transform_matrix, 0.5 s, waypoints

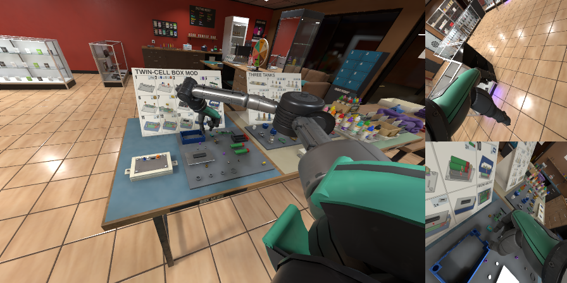R 553 -422 60, 0 -1 -100, -5 -100 1, 13, tips 15 27 125, 15 66 126, 6 44 74, -10 40 65, -21 39 59. L 477 359 298, 0 0 -100, -85 -53 0, 96, tips 15 12 123, 21 -106 124, 4 -106 125, -13 -107 122, -28 -104 102. Base. Head -40 30. Camera 131 -59 399, 59 -56 -59, -64 -76 9
right matrix: 0.999 -0.053 0.002 0.553 -0.053 -0.999 -0.013 -0.422 0.003 0.013 -1.000 0.060; gripper: 0.013; thumb: 0.015 0.027 0.125; index: 0.015 0.066 0.126; middle: 0.006 0.044 0.074; ring: -0.010 0.040 0.065; little: -0.021 0.039 0.059
left matrix: 0.531 -0.848 0.002 0.477 -0.848 -0.531 0.000 0.359 0.001 -0.002 -1.000 0.298; gripper: 0.096; thumb: 0.015 0.012 0.123; index: 0.021 -0.106 0.124; middle: 0.004 -0.106 0.125; ring: -0.013 -0.107 0.122; little: -0.028 -0.104 0.102
base: 0.000 0.000 0.000
head: -0.704 0.522

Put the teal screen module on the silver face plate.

right matrix: 0.986 -0.165 0.000 0.550 -0.165 -0.986 -0.011 -0.455 0.002 0.011 -1.000 0.046; gripper: 0.012; thumb: 0.015 0.028 0.125
left matrix: 0.531 -0.848 0.002 0.477 -0.848 -0.531 0.000 0.359 0.001 -0.001 -1.000 0.297
base: 0.000 0.000 0.001
